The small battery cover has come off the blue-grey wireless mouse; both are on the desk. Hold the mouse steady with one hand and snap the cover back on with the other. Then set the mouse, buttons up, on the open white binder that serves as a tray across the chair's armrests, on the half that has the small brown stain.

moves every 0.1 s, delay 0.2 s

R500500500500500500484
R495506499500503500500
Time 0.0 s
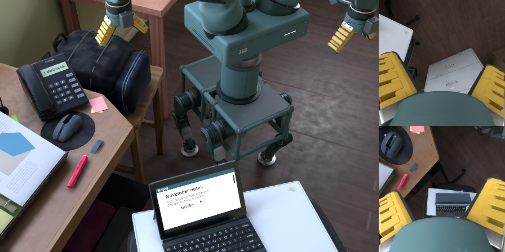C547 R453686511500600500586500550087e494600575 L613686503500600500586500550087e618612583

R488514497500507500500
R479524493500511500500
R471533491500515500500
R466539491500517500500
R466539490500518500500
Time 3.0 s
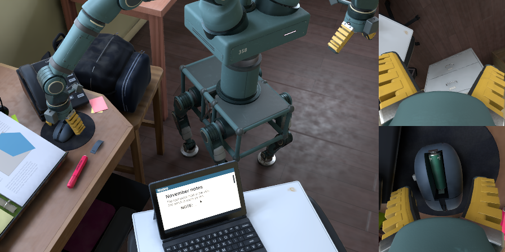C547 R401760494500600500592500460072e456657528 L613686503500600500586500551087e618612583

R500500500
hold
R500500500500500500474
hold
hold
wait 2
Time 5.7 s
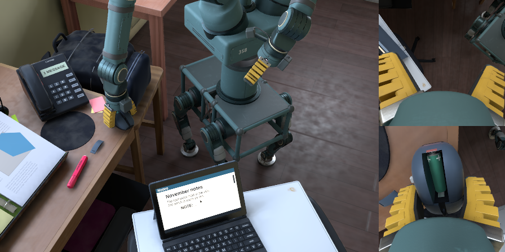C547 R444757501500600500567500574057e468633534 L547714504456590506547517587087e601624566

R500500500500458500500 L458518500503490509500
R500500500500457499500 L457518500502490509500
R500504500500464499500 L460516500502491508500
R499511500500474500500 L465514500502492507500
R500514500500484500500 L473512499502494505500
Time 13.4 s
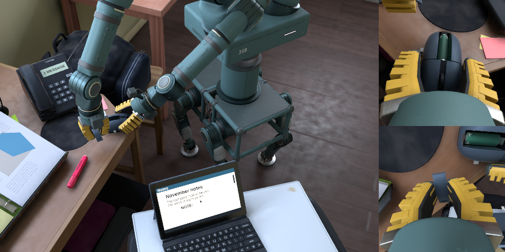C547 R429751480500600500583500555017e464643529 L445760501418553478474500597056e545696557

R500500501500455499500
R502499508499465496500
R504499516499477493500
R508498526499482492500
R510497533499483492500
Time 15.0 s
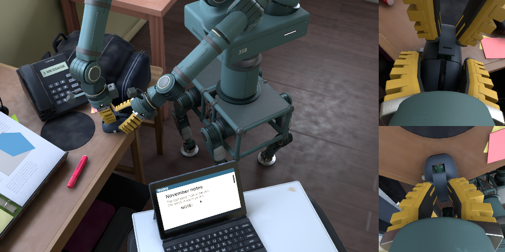C547 R436751499521598505474500597017e453640545 L445760501418553478474500597056e545696557

R499503500
R500502500
R500502500
R500503500
R500503500
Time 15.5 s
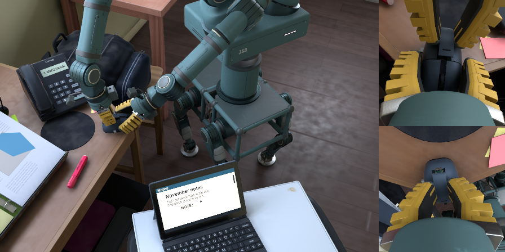C547 R436753499521598506473500596017e452642545 L445760501418553478474500597056e545696557

hold
hold
R500499500
R500497500
R500497500
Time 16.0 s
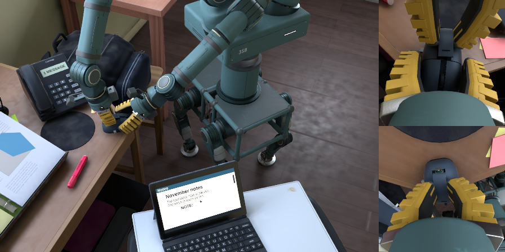C547 R436754499521598506473500596017e452642544 L445760501418553478474500597056e545696557

hold
hold
hold
R500500500499501500500
R500501500
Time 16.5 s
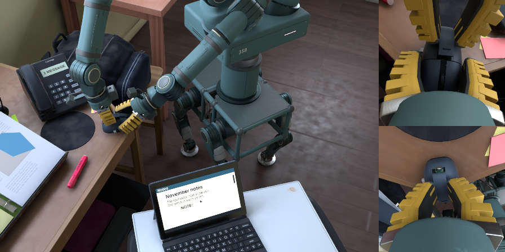C547 R436753499521598506473500596017e452641545 L445760501418553478474500597056e545696557

R500502500499500500500
R500502499
R500502500
R500503500
hold
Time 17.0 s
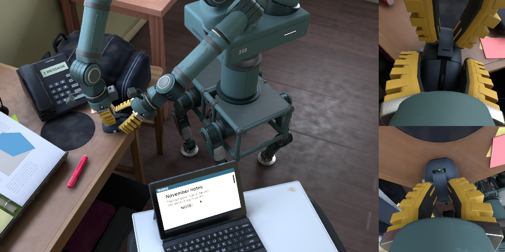C547 R436753499521598504474502597017e452642545 L445760501418553478474500597056e545696557

hold
R500497500
R500495500
R500496500
hold
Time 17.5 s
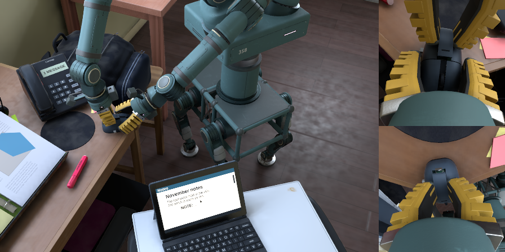C547 R436753499521598504474502597017e452642545 L445760501418553478474500597056e545696557

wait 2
R500501500
R500502500
R500502500
R500502500
R500503500
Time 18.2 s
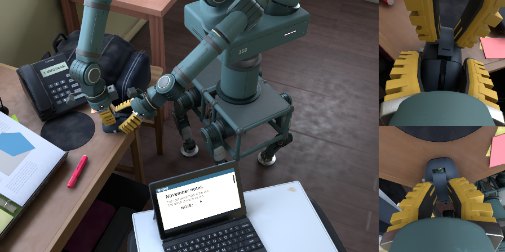C547 R436753499521598504474501597017e452641545 L445760501418553478474500597056e545696557

R500503500
hold
hold
R500501500500500500510
R500501500500500500506
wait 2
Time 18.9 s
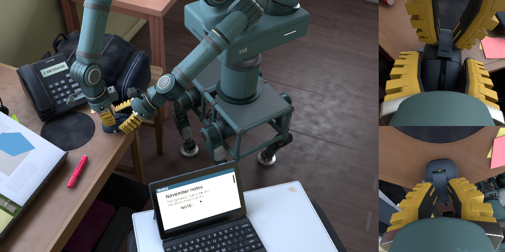C547 R436754499521598504474502597017e452642545 L445760501418553478474500597056e545696557

R500500500
hold
hold
R500497500
R500494500
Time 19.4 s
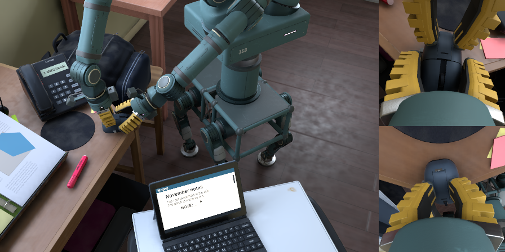C547 R436754499521598504474502597022e452642545 L445760501418553478474500597056e545696557

R500495500
hold
hold
R500500500500500500478
hold
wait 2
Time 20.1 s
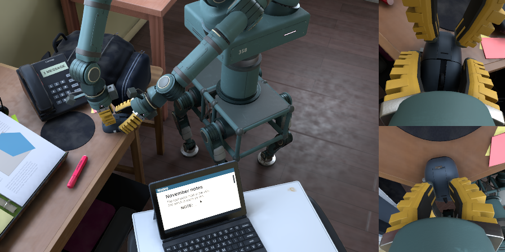C547 R436752499521598504474501597022e452641545 L445760501418553478474500597056e545696557

hold
hold
hold
R501504500501499501500
R502508500
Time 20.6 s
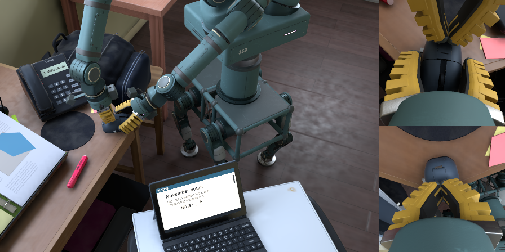C547 R436752499521598504474501597000e452641545 L445760501418553478474500597056e545696557

R502509500501499500500
R501511501
R501514500
R501516501
R501517501
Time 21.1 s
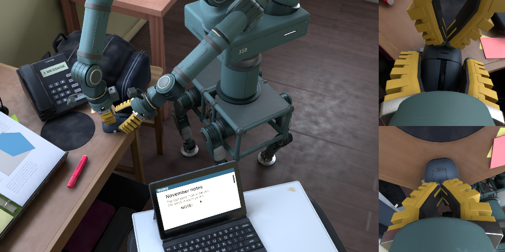C547 R436754499519598505472500596000e452642544 L445760501418553478474500597056e545696557

hold
hold
R501505501501501499540
R499492500501501499540
R493477498501500499540
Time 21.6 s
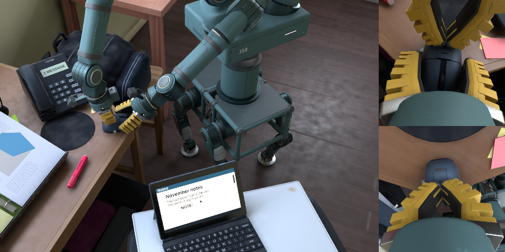C547 R436754499519598505472501596000e452642544 L445760501418553478474500597056e544696557

R486465496500500500540
R482468495500500500540
R480476494500500500522
R487487496
hold
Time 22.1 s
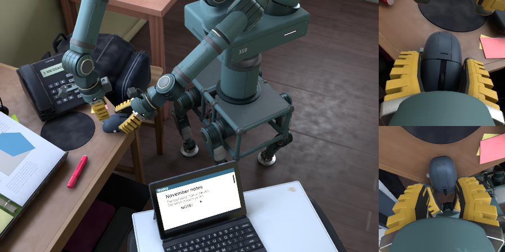C547 R431742497520598505473500596047e454637547 L445760501418553478474500597056e545696557

hold
hold
hold
hold
L507492502499498500500
L515482503499496500500
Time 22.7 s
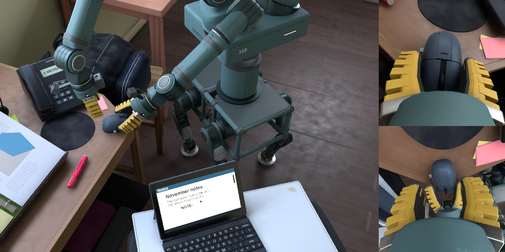C547 R428739496520598506473500596052e454637547 L445760501418553478474500597056e545696557

L527474501500494500500
L537474500500493500500
L544482494499493500500
L548493487499493500500
L551498483499493500500
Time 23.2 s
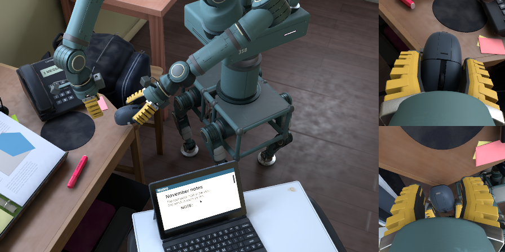C547 R428739496520598506473500596052e454637547 L458750502421553469464501593056e563685547

L550499484500493501500e548502492
L550499484500493500500e546502495
L549499483499493500500e544504497
L550499483499492500500
L549499483499492500500
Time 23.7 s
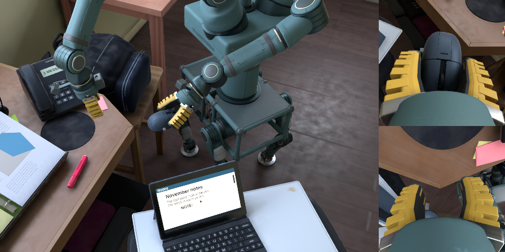C547 R428739496520598506473500596052e454637547 L486748493426552458452502588056e591686540

L550500483499493500500
L550499484500493500500
L551499483500492500500
L550499483499492500500
L549499484499493500500
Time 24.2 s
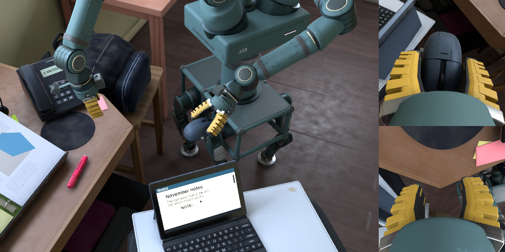C547 R428739496520598506473500596052e454637547 L514748483433551447440504580056e614688542

L551498483499493500500
L550499483499493500500
L550500482499492500500
L548504481499492500500
L545508478499492500500
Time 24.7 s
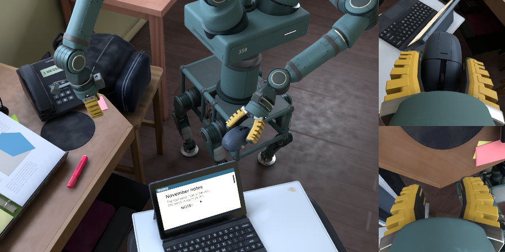C547 R428739496520598506473500596052e454637547 L542747474441550437429505570056e633688547

L540515473499492500500
L536521470499491500500
L531527468499491500500
L525530467499492500500
L521534465499492500500
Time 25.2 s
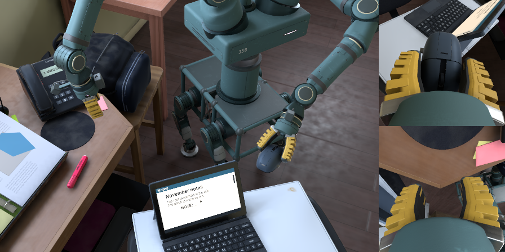C547 R428739496520598506473500596052e454637547 L564755459451549428419506558056e640694551

L518535466499492500500
L514535474499494500500
L509535482499496500500
L504530491
L500521498
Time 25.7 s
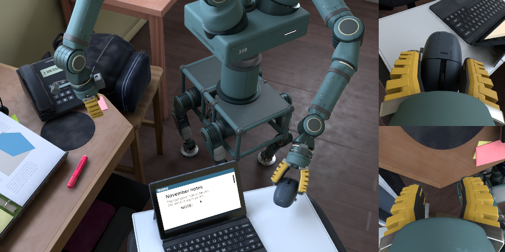C547 R428739496520598506473500596052e454637547 L575774442461548421412506548056e629711549

L499510501
L499503501
hold
hold
L500505499
L500509499
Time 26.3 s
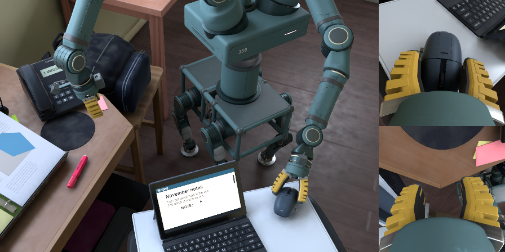C547 R428739496520598506473500596052e454637547 L575781441462548421412506546056e622719549

L500510499
L500508499
L500506500
L500505500
L501504500
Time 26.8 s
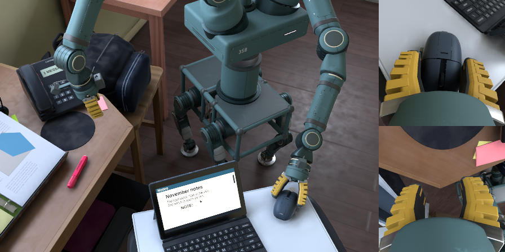C547 R428739496520598506473500596052e454637547 L575785441462548421412506546056e619722550

hold
hold
L501503500501500500518
hold
hold
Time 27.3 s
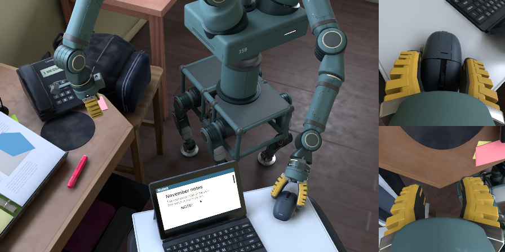C547 R428739496520598505473500596052e454637547 L575786441462547421412507547056e618723550

hold
L500500500
hold
L501495503
L504484509
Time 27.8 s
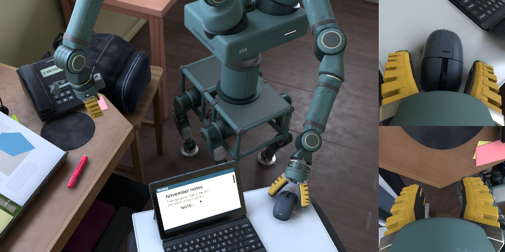C547 R428739496520598506473500596052e454637547 L575787441462548421412507547073e617723550

L509473516
L512464523
L512462527500500500500
L513464529
L511471525
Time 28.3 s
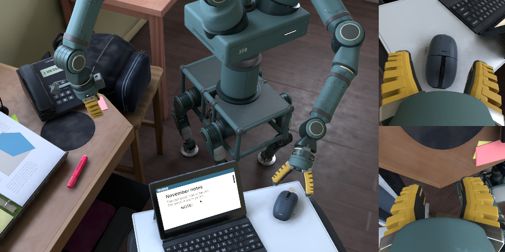C547 R428739496520598506473500596052e454637547 L579776447462548421412507546073e634716553

R500500500 L508479517
L504488509
L501496504
L501499501
hold
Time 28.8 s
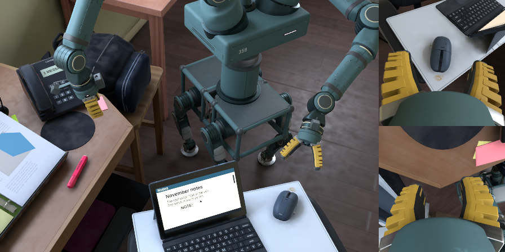C547 R428739496520598506473500596052e454637547 L584762459462548421412507546073e650706559

hold
hold
hold
hold
hold
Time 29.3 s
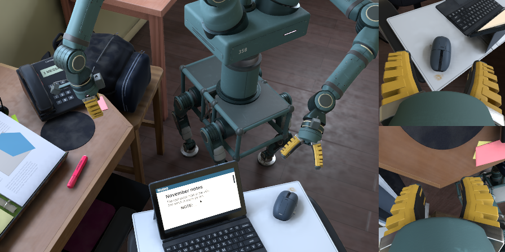C547 R428739496520598506473500596052e454637547 L584762459462548421412507546073e650705559

hold
hold
hold
hold
hold
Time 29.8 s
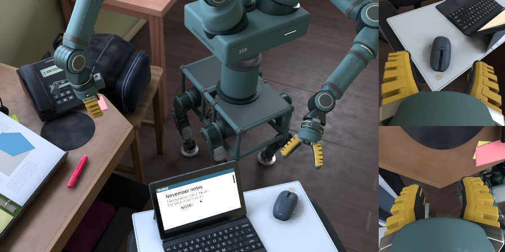C547 R428739496520598506473500596052e454637547 L584762459462548421412507546073e650705559

done
